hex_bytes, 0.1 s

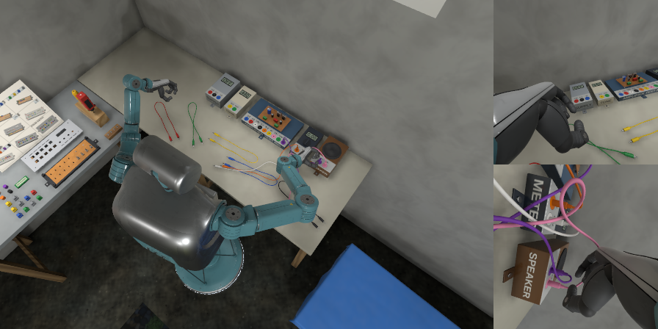R 315 1403 704, 86 48 -17, 26 -13 96, 9, tips 18 29 107, 18 64 108, 6 44 74. L -410 1262 1002, 44 87 -23, -47 0 -88, 9, tips 17 -30 106, 18 -64 108, 6 -43 74. Base. Camera 1527, -3 90 44, 100 3 0

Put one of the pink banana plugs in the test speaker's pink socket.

7AB7BD7987F6867741E51800800800800800800800800800800800800800800800E73800800800800800800800800800800800800
